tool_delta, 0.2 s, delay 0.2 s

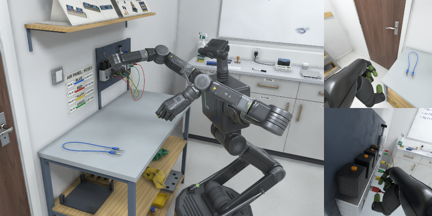R -303 564 1825, -36 88 32, 39 -17 91, 14, tips 15 26 107, 17 66 108, 6 44 67, -10 43 58, -22 41 52. L 32 509 1098, -29 88 38, 80 0 60, 13, tips 17 -27 106, 17 -67 107, 6 -44 74, -10 -40 66, -22 -39 59. Base. Camera 792, 2 39 92, 100 -4 0

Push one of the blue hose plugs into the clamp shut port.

R442506422507500503501t502500500i500501500m500500507r500498507l501498507 L499500499t500500500i500500500m500500500r500500499l501501500 B500500500
